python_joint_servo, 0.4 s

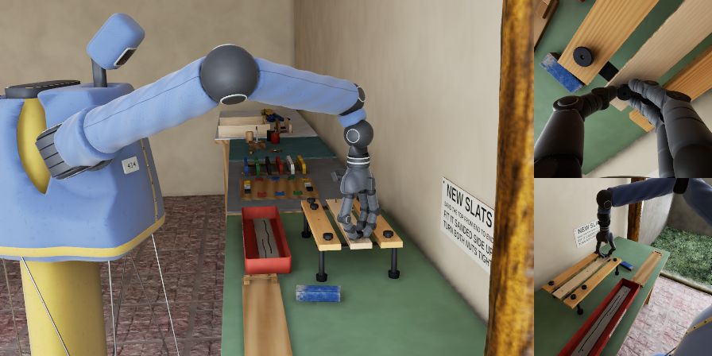R joints 114 22 -113 94 -75 21 105, 810 -63 139, 0 0 -100, 57 82 0, 16, tips 0 -20 176, 15 18 178, -15 19 178. Torso joints 598. Base. Camera 926 -1608 650, -22 95 -23, 97 22 -3
arm.servo_j([1.984, 0.383, -1.967, 1.639, -1.309, 0.362, 1.830])
arm.gripper.move(0.016)
arm.move_thumb(0.000, -0.020, 0.176)
arm.move_index(0.015, 0.018, 0.178)
arm.move_middle(-0.015, 0.019, 0.178)
torso.move(0.598)
base.move(0.000, 0.000, 0.000)

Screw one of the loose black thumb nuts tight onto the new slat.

arm.servo_j([1.984, 0.382, -1.965, 1.639, -1.308, 0.363, 2.549])
arm.gripper.move(0.001)
arm.move_thumb(0.000, -0.013, 0.174)
arm.move_index(0.015, 0.013, 0.176)
arm.move_middle(-0.015, 0.013, 0.176)
